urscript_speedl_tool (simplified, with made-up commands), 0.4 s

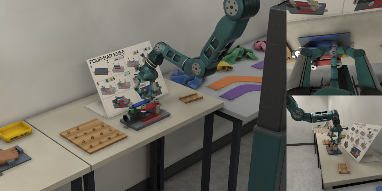R 15 952 2023, 0 100 0, 99 0 13, 26, tips 0 -24 152, 16 9 150, -19 11 151. Base. Camera 1052, 0 42 91, 100 1 0

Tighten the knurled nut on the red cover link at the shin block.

speedl(in_tool([-0.010, -0.012, -0.073, 0.03, 0.04, -0.22]), a=5)
rq_move(200)
set_thumb([0.000, -0.003, 0.000])
set_index([0.014, 0.010, 0.005])
set_middle([-0.005, 0.002, 0.002])
set_base([0.000, 0.000, 0.000])
